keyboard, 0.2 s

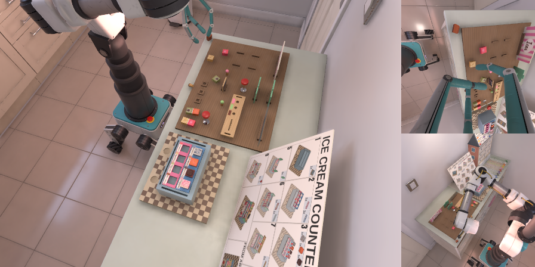R -25 657 776, 27 92 -27, 52 -38 -76, 54, tips 0 42 167, 25 14 199, -25 14 199. Base. Camera 1615, -3 88 48, 100 4 0

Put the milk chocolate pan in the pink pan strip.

> d3 f13 w47 k3 q4 x1
